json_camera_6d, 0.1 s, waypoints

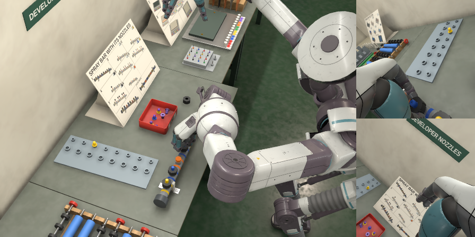R 28 -388 1580, -4 68 73, -99 -10 4, 119, tips 21 -14 152, 30 130 154, 6 130 155. L 24 108 1681, -5 68 74, 82 -39 41, 17, tips 22 -32 153, 23 -84 155, 8 -55 93. Base. Camera 1398, 4 -68 -73
{"right": {"position": [0.028, -0.388, 1.580], "rotation": [-0.103, 0.728, -0.677, -0.994, -0.101, 0.042], "gripper": 0.119, "thumb": [0.021, -0.014, 0.152], "index": [0.030, 0.130, 0.154], "middle": [0.006, 0.130, 0.155]}, "left": {"position": [0.024, 0.108, 1.681], "rotation": [-0.564, -0.626, 0.539, 0.824, -0.391, 0.409], "gripper": 0.017, "thumb": [0.022, -0.032, 0.153], "index": [0.023, -0.084, 0.155], "middle": [0.008, -0.055, 0.093]}, "base": [0.000, 0.000, 0.000]}

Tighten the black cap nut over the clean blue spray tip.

{"right": {"position": [0.028, -0.387, 1.581], "rotation": [-0.103, 0.728, -0.677, -0.994, -0.101, 0.042], "gripper": 0.119, "thumb": [0.021, -0.014, 0.152], "index": [0.030, 0.130, 0.154], "middle": [0.006, 0.130, 0.155]}, "left": {"position": [0.024, 0.108, 1.681], "rotation": [-0.563, -0.627, 0.538, 0.825, -0.390, 0.409], "gripper": 0.000, "thumb": [0.022, -0.049, 0.149], "index": [0.025, -0.068, 0.151], "middle": [0.008, -0.054, 0.089]}, "base": [0.000, 0.000, 0.000]}
